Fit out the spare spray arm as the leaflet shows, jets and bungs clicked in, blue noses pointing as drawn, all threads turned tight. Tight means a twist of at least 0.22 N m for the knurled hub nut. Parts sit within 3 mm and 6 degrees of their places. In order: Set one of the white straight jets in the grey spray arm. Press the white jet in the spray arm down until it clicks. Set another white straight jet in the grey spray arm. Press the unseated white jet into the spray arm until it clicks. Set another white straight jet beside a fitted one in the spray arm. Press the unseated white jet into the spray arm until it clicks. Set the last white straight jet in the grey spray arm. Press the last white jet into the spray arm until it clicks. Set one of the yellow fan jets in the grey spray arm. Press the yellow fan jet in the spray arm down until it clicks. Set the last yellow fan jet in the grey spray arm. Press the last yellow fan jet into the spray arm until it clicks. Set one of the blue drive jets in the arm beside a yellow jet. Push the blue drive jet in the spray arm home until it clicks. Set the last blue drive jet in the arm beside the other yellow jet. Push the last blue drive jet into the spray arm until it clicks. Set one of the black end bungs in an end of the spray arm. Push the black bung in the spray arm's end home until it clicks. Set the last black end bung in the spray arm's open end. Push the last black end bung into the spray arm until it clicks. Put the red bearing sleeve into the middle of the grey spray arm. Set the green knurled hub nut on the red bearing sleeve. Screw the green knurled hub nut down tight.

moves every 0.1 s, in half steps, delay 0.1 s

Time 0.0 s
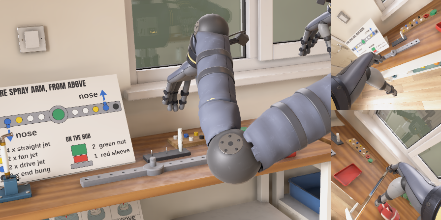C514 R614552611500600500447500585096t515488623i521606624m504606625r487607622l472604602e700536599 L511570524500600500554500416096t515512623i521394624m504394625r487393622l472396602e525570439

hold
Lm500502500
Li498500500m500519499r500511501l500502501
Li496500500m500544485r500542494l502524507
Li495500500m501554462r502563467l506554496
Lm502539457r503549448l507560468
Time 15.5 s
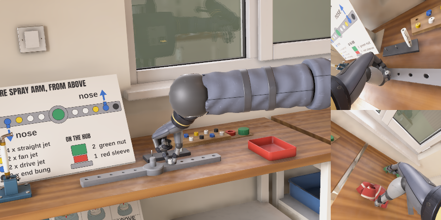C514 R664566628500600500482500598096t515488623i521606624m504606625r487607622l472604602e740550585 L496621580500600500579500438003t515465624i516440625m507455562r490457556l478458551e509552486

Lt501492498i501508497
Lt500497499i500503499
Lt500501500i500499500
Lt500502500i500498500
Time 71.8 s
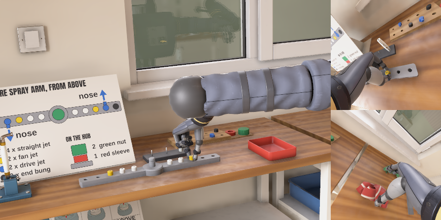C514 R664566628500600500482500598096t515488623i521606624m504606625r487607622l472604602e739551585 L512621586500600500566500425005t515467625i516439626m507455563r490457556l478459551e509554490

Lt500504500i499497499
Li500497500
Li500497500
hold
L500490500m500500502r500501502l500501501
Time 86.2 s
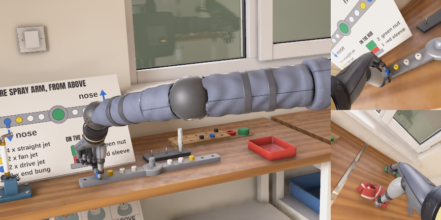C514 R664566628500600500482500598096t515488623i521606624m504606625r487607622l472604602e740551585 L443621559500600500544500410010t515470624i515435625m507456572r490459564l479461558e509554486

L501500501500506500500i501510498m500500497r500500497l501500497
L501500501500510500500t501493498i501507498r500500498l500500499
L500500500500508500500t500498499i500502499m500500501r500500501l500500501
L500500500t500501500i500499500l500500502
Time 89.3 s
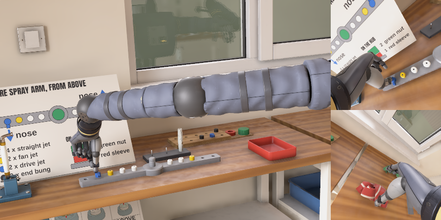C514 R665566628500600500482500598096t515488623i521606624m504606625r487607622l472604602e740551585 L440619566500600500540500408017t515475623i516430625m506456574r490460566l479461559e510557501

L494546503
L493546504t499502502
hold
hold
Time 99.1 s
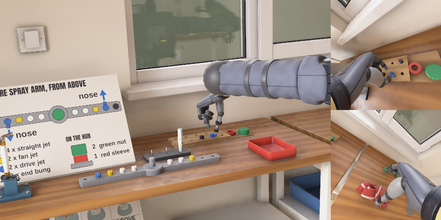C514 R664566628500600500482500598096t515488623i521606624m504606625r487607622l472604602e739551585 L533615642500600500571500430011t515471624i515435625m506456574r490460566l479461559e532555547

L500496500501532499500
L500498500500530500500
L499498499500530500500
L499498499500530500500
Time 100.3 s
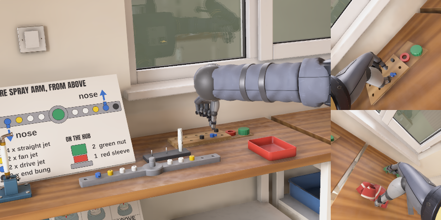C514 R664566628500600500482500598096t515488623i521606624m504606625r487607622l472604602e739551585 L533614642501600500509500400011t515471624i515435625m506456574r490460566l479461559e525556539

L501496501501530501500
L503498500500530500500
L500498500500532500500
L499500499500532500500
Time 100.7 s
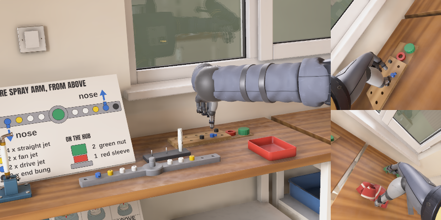C514 R664566628500600500482500598096t515488623i521606624m504606625r487607622l472604602e739551585 L533613643501600500485500401011t515471624i515435625m506456574r490460566l479461559e526557540

L499498499500530500500
L500498500500530500500
L500498500500530500500
L500498500500528500500
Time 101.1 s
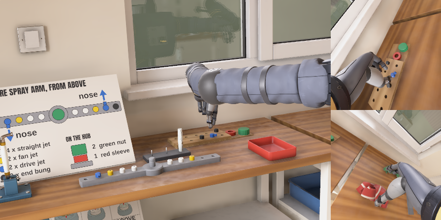C514 R664566628500600500482500598096t515488623i521606624m504606625r487607622l472604602e739551585 L533613642501600500463500407011t515471624i515435625m506456574r490460566l479461559e528560542

L500498500500522500500
L499500499500516500500
L500500500500512500500
L500500500500508500500
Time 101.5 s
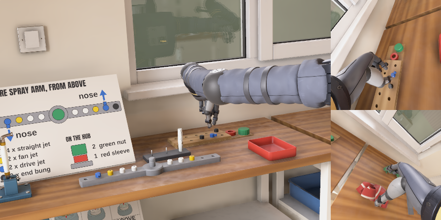C514 R664566628500600500482500598096t515488623i521606624m504606625r487607622l472604602e739551585 L533613642501600500449500414011t515471624i515435625m506456574r490460566l479461559e531561546

L500498500499506501500
hold
hold
hold
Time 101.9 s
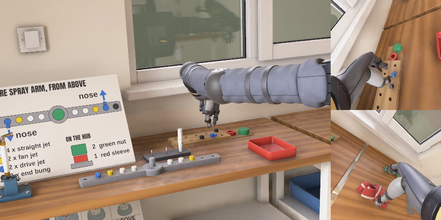C514 R664566628500600500482500598096t515488623i521606624m504606625r487607622l472604602e739551585 L533613643500600499445500416011t515471624i515435625m506456574r490460566l479461559e533561547

L499514499503506500500
L499528499503510500500
L500532500500510500500
L500528503500508500500
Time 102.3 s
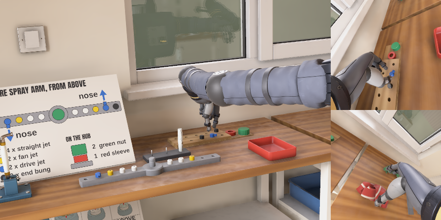C514 R664566628500600500482500598096t515488623i521606624m504606625r487607622l472604602e739551585 L532617642500600500442501419011t515471624i515435625m506456574r490460566l479461559e534562548

L500526500
L500522497
L500512500
hold
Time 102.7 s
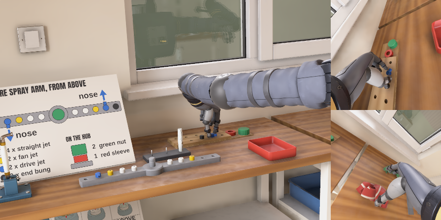C514 R664566628500600500482500598096t515488623i521606624m504606625r487607622l472604602e739551585 L532622642500600500439501420011t515471624i515435625m506456574r490460566l479461559e536565550

L500500500
Lt500496500i500503500
hold
Lt500496500i501504500
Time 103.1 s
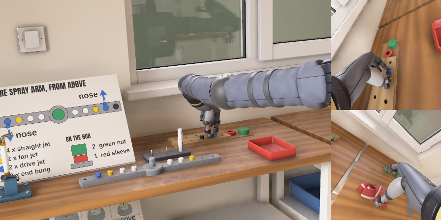C514 R664566628500600500482500598096t515488623i521606624m504606625r487607622l472604602e739551585 L532622643500600501439501420008t515469624i515436625m506456574r490460566l479461559e536565550

Lt500496500i501504500
hold
Lt500499500i500501500
Lt500495498i500505498m500500499r500500499l500500499
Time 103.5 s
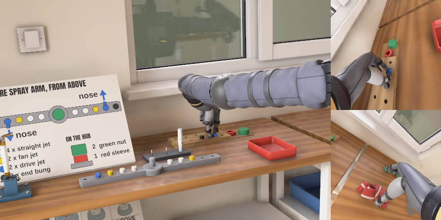C514 R664566628500600500482500598096t515488623i521606624m504606625r487607622l472604602e739551585 L532622642500600501440501420004t515467625i516438625m506456574r490460566l479461559e536565550

Lt501491497i501509497m500500497r500500497l501500497
L500496500t501490497i501510497
L500478500t501490497m500500497r500500497l501499497
L500456500m500500497r500500497
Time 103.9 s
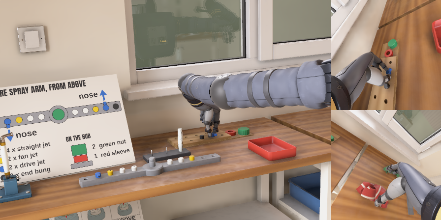C514 R664566628500600500482500598096t515488623i521606624m504606625r487607622l472604602e739551585 L532621642500600500439500420003t515466624i516440625m506456572r490460563l479461557e536565550

L501442499500494500500m500500497l500500498e480468488
L501442499500486500500t501490497m500500497r500500497l500500498e474464481
L500462497500474500500e470480474
L499486496500466500500m500500497r500499497l500499498e470494471
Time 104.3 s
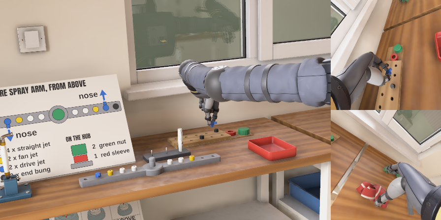C514 R664566628500600500482500598096t515488623i521606624m504606625r487607622l472604602e739551585 L532610643500600501446501416003t515466624i516440625m507456568r490460560l479460554e532559547

L499498496500464500500e472490471
L497500494500464500500m500500497r500499498l500499498
L499496493501462499500
L499496490501462499500
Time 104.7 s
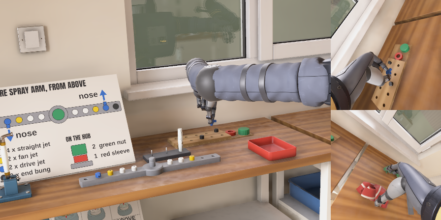C514 R664566628500600500482500598096t515488623i521606624m504606625r487607622l472604602e739551585 L532609641500600500471500404003t515466624i516440625m507456565r490459557l478459552e527557541

L497498489499462499500m500499498r499499499l500499499
L497496489499462499500
L498496486500464500500
L496496482500464500500
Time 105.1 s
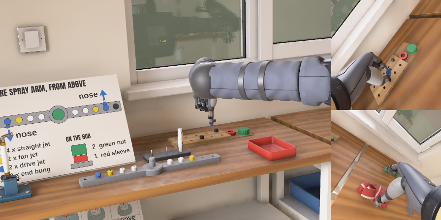C514 R664566628500600500482500598096t515488623i521606624m504606625r487607622l472604602e739551585 L532608639500600500499500400003t515466624i516440625m507455563r490458556l478458551e523554536

L496496482500462500500
L495498480500462500500
L495498477500462500500
L495496474500462500500e493488490
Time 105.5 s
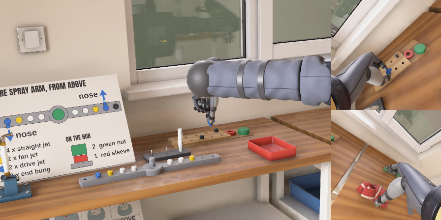C514 R664566628500600500482500598096t515488623i521606624m504606625r487607622l472604602e739551585 L531608634500600501527501404003t515466624i516440625m507455562r490458556l478458551e521552532

L495496472499462499500e495488491
L494498470499462499500e493490490
L492498469500462500500e493494490
L491498464500464500500
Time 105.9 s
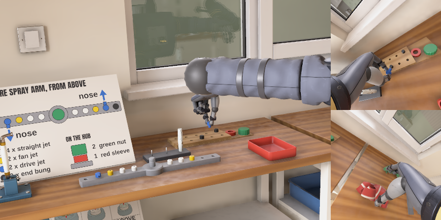C514 R664566628500600500482500598096t515488623i521606624m504606625r487607622l472604602e739551585 L529607628500600500553500415003t515466624i516440625m507455562r490458556l478458551e519550530

L491498462499464499500
L491498459499462499500
L490498457500462500500
L490500454500464500500
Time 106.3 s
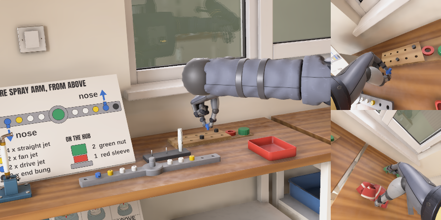C514 R664566628500600500482500598096t515488623i521606624m504606625r487607622l472604602e739551585 L527607619500600501575500434003t515466624i516440625m507455562r490458556l478458551e518550527

L489500450500464500500
L487502446497462500500
L484502443497462500500
L486502442500464500500
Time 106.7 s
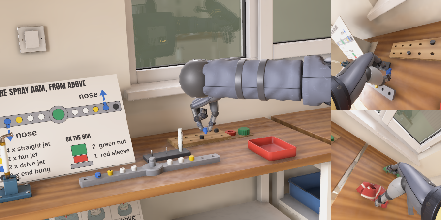C514 R664566628500600500482500598096t515488623i521606624m504606625r487607622l472604602e739551585 L524607608500600501591500457003t515466624i516440625m507455562r490458556l478458551e516550523

L483504439500466500500
L485506440499468499500e488496473
L486508447499474499500
L488510456499480501500
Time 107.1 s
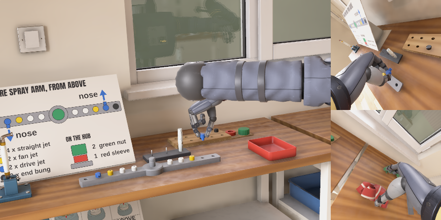C514 R664566628500600500482500598096t515488623i521606624m504606625r487607622l472604602e739551585 L521608595500600501598500482003t515466624i516440625m507455562r490458556l478458551e514551517

L492516472499486501500
L495518483499492499500
L499516493
L500512500
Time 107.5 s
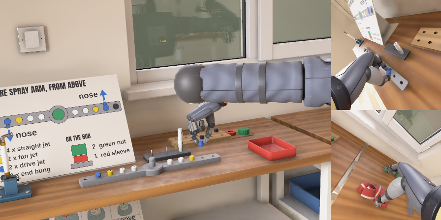C514 R664566628500600500482500598096t515488623i521606624m504606625r487607622l472604602e739551585 L520611589500600500600500491003t515466624i516440625m507455562r490458556l478458551e512551513

L500508500
L500504500
hold
hold
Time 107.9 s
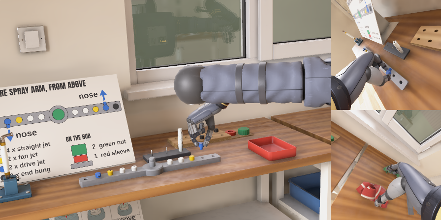C514 R664566628500600500482500598096t515488623i521606624m504606625r487607622l472604602e739551585 L520613589500600500600500490003t515466624i516440625m507455562r490458556l478458551e512552513

L503514497
L503528494499502501500
L503530494499504501500
L503526497
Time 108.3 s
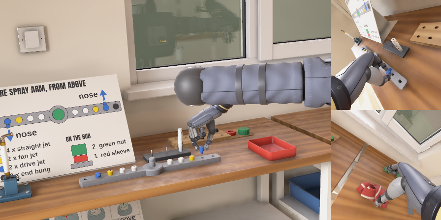C514 R664566628500600500482500598096t515488623i521606624m504606625r487607622l472604602e739551585 L520617588500600499599500489003t515466624i516440625m507455562r490458556l478458551e513553514

L500522500
L500518500
L500510500
hold
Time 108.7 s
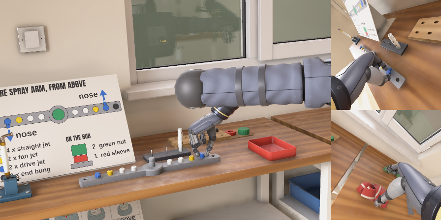C514 R664566628500600500482500598096t515488623i521606624m504606625r487607622l472604602e739551585 L520621588500600499599500489003t515466624i516440625m507455562r490458556l478458551e513555514

hold
Lt501493498i501507498r500499500
Lt500498499i500503499
Lt500501500i500499500r500501500
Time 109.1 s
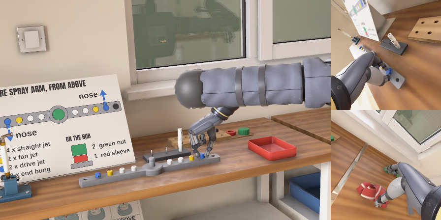C514 R664566628500600500482500598096t515488623i521606624m504606625r487607622l472604602e739551585 L520621588500600500599500489004t515466624i516440625m507455562r490458556l478458551e513555514

Lt500502500i500498500r500501500
Lt500503500i500497500
Lt500502500
Lt500502500m500500502r500500501l500501501
Lr500502503l501503503
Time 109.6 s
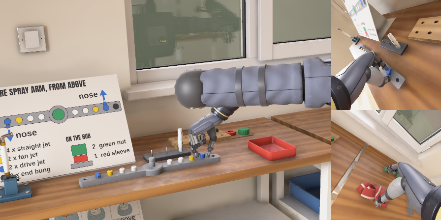C514 R664566628500600500482500598096t515488623i521606624m504606625r487607622l472604602e739551585 L520621588500600500599500489009t515469624i516437625m507455562r490458556l478458551e513555514

L500498500t500502500i499499500m500501507r500501506l501502505
L500490500m500501504r500501504l501501503
L500482500i500499500m500501507r500500503l500499504
L501480499m499500505r500500502l500500503
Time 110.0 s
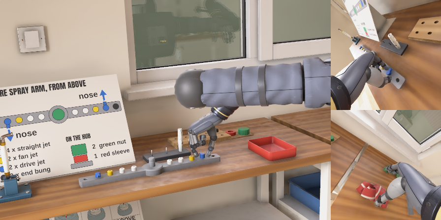C514 R664566628500600500482500598096t515488623i521606624m504606625r487607622l472604602e739551585 L520620588500600500599500489010t515471624i515435625m507456568r490460561l478460555e513554514

L501484499m499500505r500500502l500500503
L500492500r500500502
L500496500r500500502
Lm500500501r500500502l501500501
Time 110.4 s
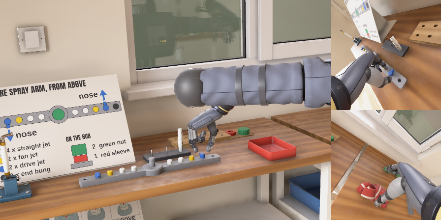C514 R664566628500600500482500598096t515488623i521606624m504606625r487607622l472604602e739551585 L520617588500600500599500489011t515471624i515434625m506457573r490460564l478460558e513554513

hold
hold
L500510503
L500520503501502499500l500501500
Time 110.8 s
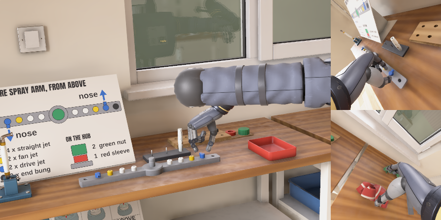C514 R664566628500600500482500598096t515488623i521606624m504606625r487607622l472604602e739551585 L520617588500600500599500489011t515471624i515434625m506457574r490460566l479460559e513554513

L499522501e501498504
L499518501e501498504
hold
L501502499
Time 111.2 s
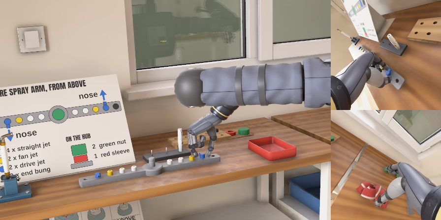C514 R664566628500600500482500598096t515488623i521606624m504606625r487607622l472604602e739551585 L520621589500600500599500488011t515471624i515434625m506457574r490460566l479461559e513554514

hold
Lt500496500i500504500
hold
Li500504500
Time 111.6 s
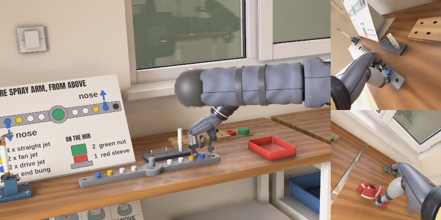C514 R664566628500600500482500598096t515488623i521606624m504606625r487607622l472604602e739551585 L520621589500600500599500488008t515470624i516436625m506457574r490460566l479461559e513554514

Lt500497500i500504500
Li500504500
Lt500501500i500501500
Lt501496499i501505498m500500499r500500499
